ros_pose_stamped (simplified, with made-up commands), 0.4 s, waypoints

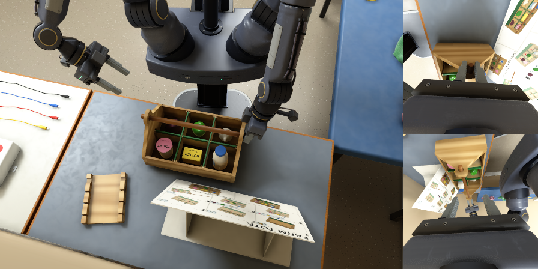R 317 -255 1106, 13 69 -71, -98 18 0, 60. L 418 131 967, 14 -22 -96, 97 -17 18, 18. Base. Camera 860 35 1892, -43 -5 -90, -5 100 -3
right_pose: {position: {x: 0.3167, y: -0.2550, z: 1.1062}, orientation: {x: -0.592, y: 0.710, z: 0.244, w: 0.293}}
right_gripper: {position: 0.0597}
left_pose: {position: {x: 0.4182, y: 0.1308, z: 0.9666}, orientation: {x: 0.766, y: 0.629, z: -0.018, w: 0.132}}
left_gripper: {position: 0.0184}
base: {forward: 0.0000, left: 0.0000, turn_left: 0.000}

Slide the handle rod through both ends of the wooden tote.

right_pose: {position: {x: 0.3167, y: -0.2548, z: 1.1062}, orientation: {x: -0.592, y: 0.710, z: 0.245, w: 0.293}}
left_pose: {position: {x: 0.4185, y: 0.1337, z: 0.9681}, orientation: {x: 0.766, y: 0.629, z: -0.018, w: 0.132}}
left_gripper: {position: 0.0336}
base: {forward: 0.0001, left: 0.0000, turn_left: 0.000}
